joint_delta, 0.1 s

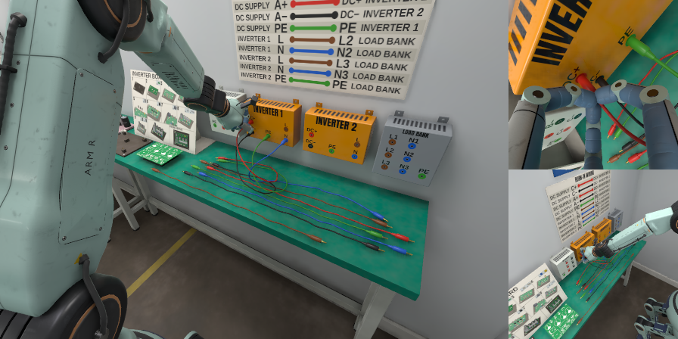R joints -23 20 103 -90 19 -82, 612 183 164, 75 0 -66, -66 -7 -75, 0, tips 0 -4 131, 9 5 133, -9 5 134. Torso joints 189. Camera -2 -275 519, 66 47 -58, 55 -84 -6

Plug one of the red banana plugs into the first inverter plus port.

R505512480517496479504t500510492i480489482m520489482
